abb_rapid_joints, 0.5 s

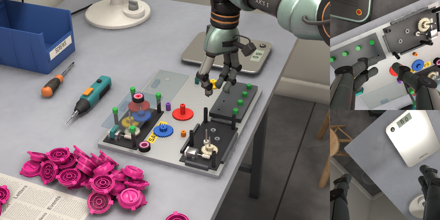R joints 57 -20 19 -11 -77 -70, 622 -19 216, 0 0 -100, 0 100 0, 126, tips 0 -75 146, 12 74 147, -12 74 147. L joints -13 9 99 2 -88 -80, 341 316 92, -2 13 -99, -14 98 13, 26, tips 0 22 146, 12 -21 147, -12 -21 146. Torso joints 889. Base. Camera -415 923 735, 69 -43 -59, -55 -83 -4
T_ROB_R: MoveAbsJ [56.9,-20.4,18.6,-11.3,-77.4,-70.2], vmax, fine, tool0;
T_ROB_R: g_MoveTo 126.1;
T_ROB_R: Set_thumb [0.0,-74.9,145.6];
T_ROB_R: Set_index [11.5,73.6,146.7];
T_ROB_R: Set_middle [-11.5,73.6,146.7];
T_ROB_L: MoveAbsJ [-12.7,9.3,99.5,1.7,-87.8,-80.0], vmax, fine, tool0;
T_ROB_L: g_MoveTo 26.0;
T_ROB_L: Set_thumb [0.0,22.4,145.8];
T_ROB_L: Set_index [11.5,-20.9,147.0];
T_ROB_L: Set_middle [-11.5,-20.6,146.5];
Set_torso [889.3];
Set_base [0.0,0.0,0.0];

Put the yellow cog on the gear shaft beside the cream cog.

T_ROB_R: MoveAbsJ [56.8,-20.4,18.7,-11.4,-77.5,-70.2], vmax, fine, tool0;
T_ROB_L: MoveAbsJ [4.3,0.5,78.8,-1.2,-83.0,-86.7], vmax, fine, tool0;
T_ROB_L: g_MoveTo 26.1;
T_ROB_L: Set_thumb [0.0,21.9,145.7];
T_ROB_L: Set_index [11.5,-21.1,146.9];
T_ROB_L: Set_middle [-11.5,-20.7,146.4];
Set_base [0.1,0.0,0.0];
